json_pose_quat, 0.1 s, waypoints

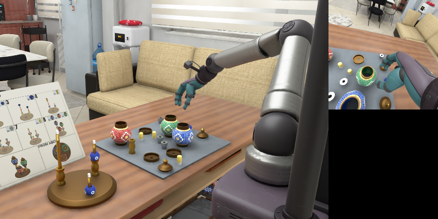R 591 -304 147, 13 28 -95, 91 -41 0, 41, tips 15 19 124, 24 75 125, 7 75 125, -10 40 66, -21 39 60. Base. Camera -220 772 566, 61 -73 -31, -76 -65 2
{"arm": {"position": [0.591, -0.304, 0.147], "rotation": [0.084, -0.828, -0.538, -0.132], "gripper": 0.041, "thumb": [0.015, 0.019, 0.124], "index": [0.024, 0.075, 0.125], "middle": [0.007, 0.075, 0.125], "ring": [-0.010, 0.040, 0.066], "little": [-0.021, 0.039, 0.060]}, "base": [0.000, 0.000, 0.000]}

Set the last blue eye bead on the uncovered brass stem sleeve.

{"arm": {"position": [0.593, -0.370, 0.083], "rotation": [0.091, -0.846, -0.503, -0.153], "thumb": [0.015, 0.018, 0.124], "ring": [-0.010, 0.040, 0.064], "little": [-0.021, 0.039, 0.059]}}
